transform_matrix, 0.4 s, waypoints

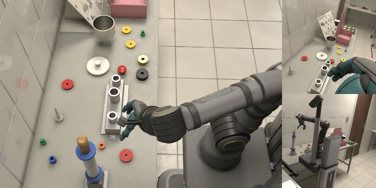R 365 54 427, 52 10 -85, -4 -99 -14, 75, tips 12 -5 104, 18 83 106, 4 83 105. Base. Camera 301 469 1214, 3 -54 -84, -100 -4 0
matrix: 0.852 -0.044 0.522 0.365 -0.110 -0.989 0.096 0.054 0.512 -0.139 -0.847 0.427; gripper: 0.075; thumb: 0.012 -0.005 0.104; index: 0.018 0.083 0.106; middle: 0.004 0.083 0.105
base: 0.000 0.000 0.000

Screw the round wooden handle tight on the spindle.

done
